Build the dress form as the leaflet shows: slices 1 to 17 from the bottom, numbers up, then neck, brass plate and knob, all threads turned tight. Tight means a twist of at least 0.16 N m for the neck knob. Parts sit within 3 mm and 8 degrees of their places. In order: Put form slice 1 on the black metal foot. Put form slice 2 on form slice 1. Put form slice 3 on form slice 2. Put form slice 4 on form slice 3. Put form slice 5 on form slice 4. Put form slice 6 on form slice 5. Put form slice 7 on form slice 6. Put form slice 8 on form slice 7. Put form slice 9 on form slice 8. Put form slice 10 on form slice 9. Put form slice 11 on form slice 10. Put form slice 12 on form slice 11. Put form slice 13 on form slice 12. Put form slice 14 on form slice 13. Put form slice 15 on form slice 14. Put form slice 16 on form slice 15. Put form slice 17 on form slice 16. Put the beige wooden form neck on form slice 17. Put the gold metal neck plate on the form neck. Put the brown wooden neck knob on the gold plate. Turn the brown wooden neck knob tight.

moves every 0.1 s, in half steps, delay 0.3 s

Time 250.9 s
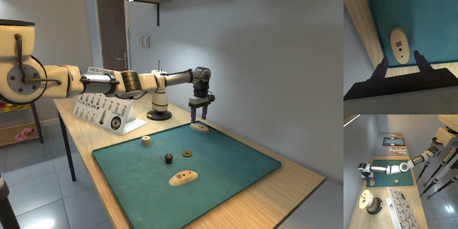C522 R536604478500600500425500434068e461547426

R504528496
R502518498
hold
R500502500
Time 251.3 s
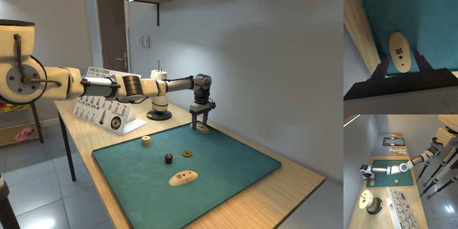C522 R537612476500600500426500433068e463550425

R500502500500500500483
hold
hold
hold
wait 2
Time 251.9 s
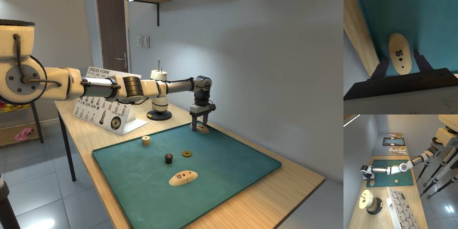C522 R537613476500600500426500433067e463550424

hold
hold
R499502492500504500508e490500505
R499502482500510500500
R500502470500516500500
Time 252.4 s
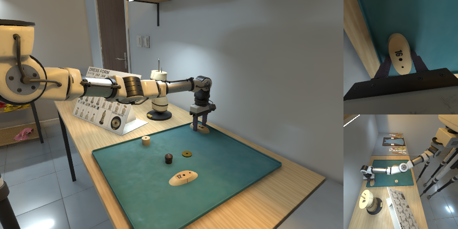C522 R537613476500600500426500433055e463550424

R501502460500522500500
R500502444498532500500
R499502430498540500500
R500502416500548500500
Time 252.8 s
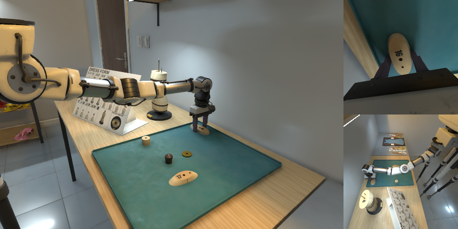C522 R537613470500600501419500442055e458553426

R500502406500554500500e468526504
R499504400498558502500e474520502
R499504400498558502500e484518499
R499504398498558502500
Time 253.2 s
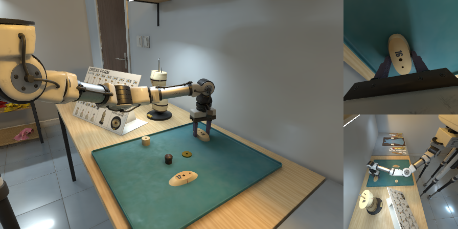C522 R537613453500600501404501473055e450560427

R499504400498560502500
R501504400498558502500
R500504404498556502500e506506494
R500504414500550502500e508502495
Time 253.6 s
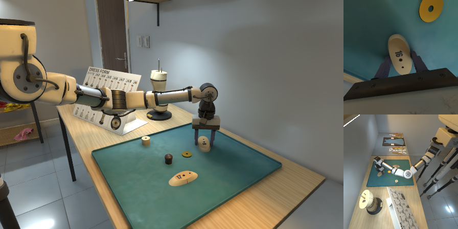C522 R537613432500600501401500517055e447564426

R499504426500542502500e508502495
R490504441498532502500
R481504457498522502500
R480504473
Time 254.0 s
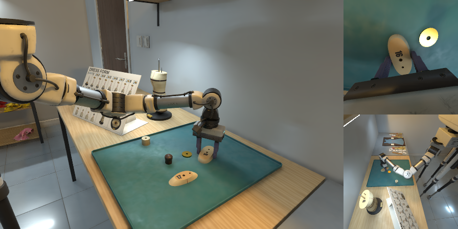C522 R537613413500600501414500551055e448565425

R483504487500504502500
R490504497
hold
R500504502
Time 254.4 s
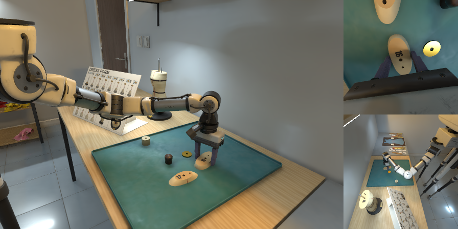C522 R534613406500600500420500560055e446567425

hold
R500504502502498502500
R496500504509498511500e523468509
R493496509518500523500e543440513
R487492515522500529500e549428513
R479490519520500527500e541436509
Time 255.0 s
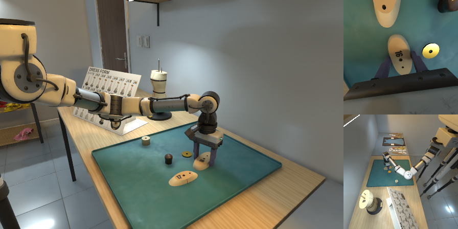C522 R533613406499600501420499560055e447565426

R472494524515498519500e517446513
R470498524509498509500e495454518
R466500526e478458524
R464500528500500502500e470464524
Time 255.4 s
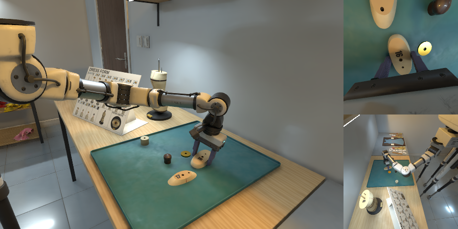C522 R530611408481597515422476558055e455551428

R468502524e471478518
R477502518500500500513e477492512
hold
R496502504500498502500
